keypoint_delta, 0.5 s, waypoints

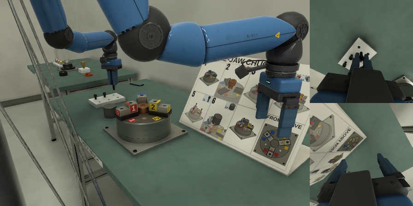R 288 255 508, 0 100 0, 5 0 -100, 94. L -226 305 1124, 0 100 0, 91 0 -41, 15. Base. Camera 398, -1 35 93, 100 3 0

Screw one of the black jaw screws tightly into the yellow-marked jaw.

R500500499 L596447340479499497521499503 B500500500
